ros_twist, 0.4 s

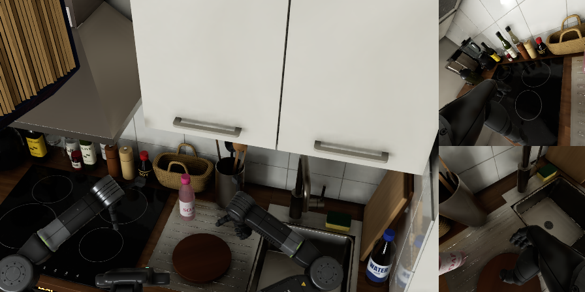R 367 -445 1016, 53 38 -76, -14 -84 -52, 62, tips 15 8 124, 21 86 125, 4 85 125, -13 86 122, -28 89 109. L 495 -92 1144, 0 0 -100, -100 0 0, 96, tips 15 12 123, 21 -106 124, 4 -106 125, -13 -107 122, -28 -104 102. Camera -630 154 2363, 66 -37 -65, -49 -87 0

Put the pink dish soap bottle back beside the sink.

right_twist: {linear: {x: 0.048, y: -0.001, z: 0.038}, angular: {x: -0.36, y: -0.62, z: 0.12}}
right_gripper: {position: 0.072}
right_thumb: {thumb_x: 0.000, thumb_y: -0.006, thumb_z: 0.000}
right_index: {index_x: 0.000, index_y: 0.007, index_z: 0.000}
right_middle: {middle_x: 0.000, middle_y: 0.010, middle_z: 0.000}
right_ring: {ring_x: 0.000, ring_y: 0.010, ring_z: 0.000}
right_little: {little_x: -0.001, little_y: 0.008, little_z: -0.002}
left_twist: {linear: {x: 0.001, y: -0.001, z: 0.000}, angular: {x: 0.00, y: 0.00, z: 0.00}}
left_gripper: {position: 0.096}
left_thumb: {thumb_x: 0.000, thumb_y: 0.000, thumb_z: 0.000}
left_index: {index_x: 0.000, index_y: 0.000, index_z: 0.000}
left_middle: {middle_x: 0.000, middle_y: 0.000, middle_z: 0.000}
left_ring: {ring_x: 0.000, ring_y: 0.000, ring_z: 0.000}
left_little: {little_x: 0.000, little_y: 0.000, little_z: 0.000}
